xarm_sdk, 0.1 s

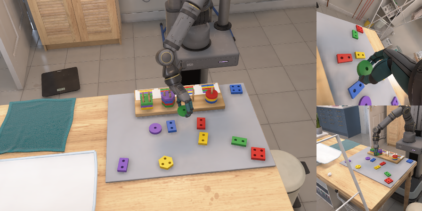R 501 -117 859, 1 -1 -100, 89 45 0, 46, tips 13 11 104, 18 70 105, 3 70 105. Base. Camera 1427 -249 1813, -71 3 -70, 9 99 -5
arm.set_servo_cartesian([500.7, -117.4, 859.0, 179.9, 0.6, 117.0])
arm.set_gripper_position(484)
arm.move_thumb(13.1, 11.3, 104.2)
arm.move_index(17.5, 70.0, 105.0)
arm.move_middle(2.9, 69.5, 105.3)
base.move(0.0, 0.0, 0.0)

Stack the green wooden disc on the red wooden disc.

arm.set_servo_cartesian([457.6, -70.2, 868.8, 180.1, 0.1, 129.0])
arm.set_gripper_position(328)
arm.move_thumb(13.8, 25.0, 102.2)
arm.move_index(17.1, 60.2, 104.1)
arm.move_middle(3.2, 64.7, 104.8)
